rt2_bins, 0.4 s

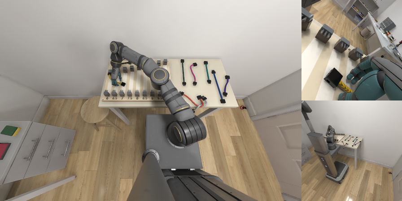R 403 380 829, 0 0 -100, -91 41 0, 30, tips 12 19 105, 18 61 106, 3 61 105. Base. Head 0 66. Camera 0 159 1415, 41 0 -91, 0 -100 0

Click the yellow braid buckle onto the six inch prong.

0 124 118 159 128 128 128 141 128 128 128 128 128 128 128 128 128 128 128 128 128 128
